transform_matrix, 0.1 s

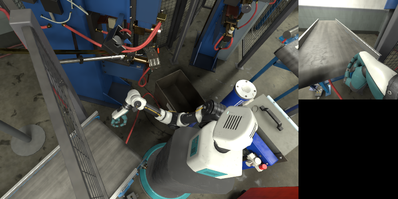R 485 -82 939, -20 54 -82, 88 46 9, 3, tips 18 33 106, 18 58 108, 6 44 67, -10 42 60, -21 40 54. Camera 317 256 2114, 2 -44 -90, -97 -24 9
matrix: -0.425 0.884 -0.196 0.485 0.704 0.458 0.542 -0.082 0.568 0.092 -0.817 0.939; gripper: 0.003; thumb: 0.018 0.033 0.106; index: 0.018 0.058 0.108; middle: 0.006 0.044 0.067; ring: -0.010 0.042 0.060; little: -0.021 0.040 0.054

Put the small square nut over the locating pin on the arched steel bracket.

matrix: -0.295 0.950 -0.099 0.481 0.767 0.297 0.569 -0.119 0.570 0.092 -0.817 0.937; gripper: 0.000; thumb: 0.018 0.035 0.105; index: 0.019 0.055 0.106
